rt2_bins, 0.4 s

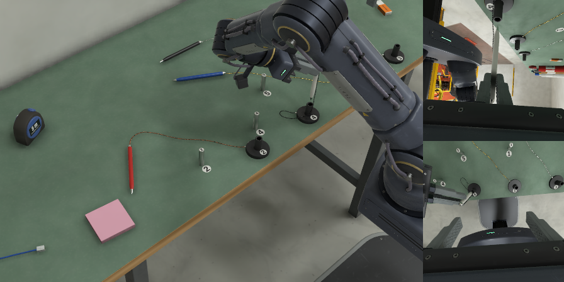R 377 29 274, 0 0 -100, 0 -100 0, 110. L 390 119 154, -41 -77 -49, 88 -48 0, 9. Camera -206 965 1028, 49 -45 -74, -66 -75 2

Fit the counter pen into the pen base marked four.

0 128 128 128 128 128 128 0 128 128 124 128 128 128 255
